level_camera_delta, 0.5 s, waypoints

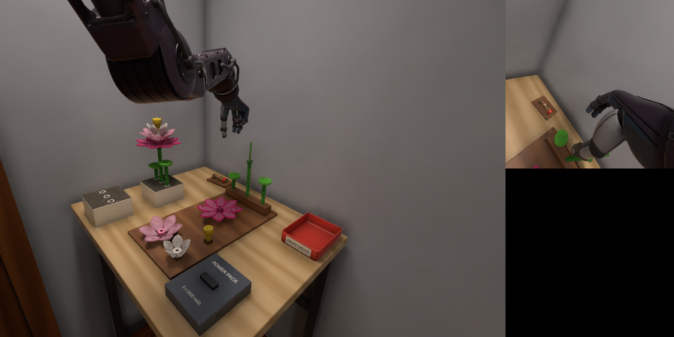R -51 177 698, -1 100 0, 44 1 90, 54, tips 13 6 105, 20 72 105, 5 73 105, -9 34 55, -18 32 50. Base. Camera 402, 3 38 92, 100 -7 0

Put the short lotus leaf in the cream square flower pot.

R516498511500517499501t500499500i500500500m500500500r500499501l500500500 B500500500
